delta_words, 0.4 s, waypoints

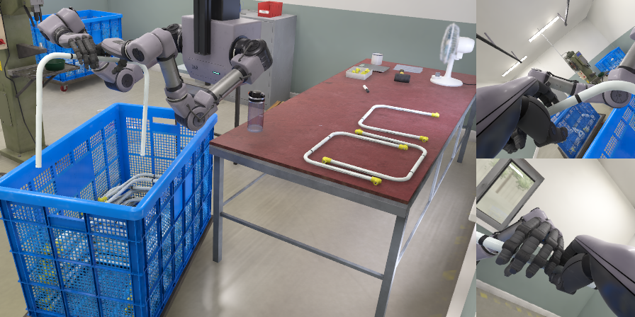R -442 356 1401, 49 77 -42, 58 -64 -51, 0, tips 14 42 122, 20 48 125, 5 46 123, -10 42 119, -30 55 109. L -411 371 1472, -51 77 39, 56 64 -53, 41, tips 15 -19 124, 23 -75 125, 5 -75 125, -13 -76 122, -34 -76 109. Base. Camera 1522, 1 43 90, 100 -3 0

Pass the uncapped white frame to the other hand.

R up 1t508531483i498475486m500494497r500500500l499500500 L right 0 close 12t500494500i500506500m500508500r500508500l502508500
